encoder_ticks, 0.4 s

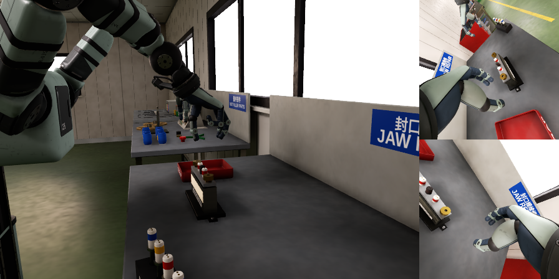R joints 145 43 52 124 56 1 -22, 478 -179 1107, 1 1 -100, 99 17 1, 47, tips 13 10 104, 20 69 105, 5 69 105, -9 34 55. L joints 145 -1 -29 98 -70 -33 -50, 475 187 1108, -2 1 -100, -25 97 2, 45, tips 13 -10 104, 20 -68 105, 5 -69 105, -8 -34 55. Torso joints 770. Base. Camera 320 -897 1231, 21 96 -18, 97 -22 -3
3701,2537,2640,3454,2683,2057,1795,47,13,10,104,20,69,105,5,69,105,-9,34,55,3703,2041,1719,3158,1257,1673,1481,45,13,-10,104,20,-68,105,5,-69,105,-8,-34,55,770,0,0,2048

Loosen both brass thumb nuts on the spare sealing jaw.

3554,2402,2658,3414,2584,2156,1793,37,13,11,104,20,68,105,5,68,105,-8,34,56,3483,2143,2082,2838,1269,1274,1292,44,13,-11,104,20,-67,105,5,-68,105,-8,-34,56,770,0,0,2048
